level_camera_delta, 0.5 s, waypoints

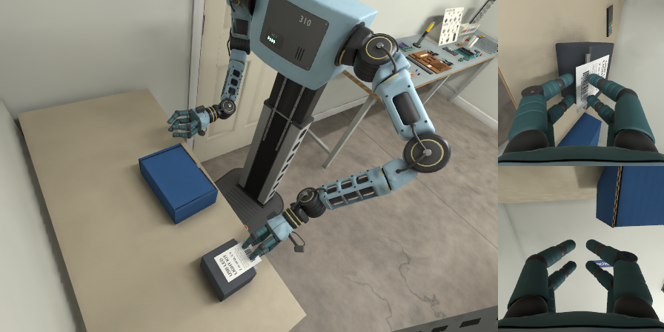R -124 688 707, -80 7 -60, 60 -4 -80, 14, tips 19 -15 131, 19 15 131, -19 15 131, -19 -15 131. L 169 734 303, -67 58 -47, -47 -81 -34, 19, tips 19 17 131, 19 -18 131, -19 -17 131, -19 17 131. Base. Camera 811, 16 75 64, 98 -21 0

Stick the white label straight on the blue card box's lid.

R500500500500500500501t500500500i500500500m500500500r500500500 L500500500500500500485t500491500i500507500m500509500r500491500 B500500500
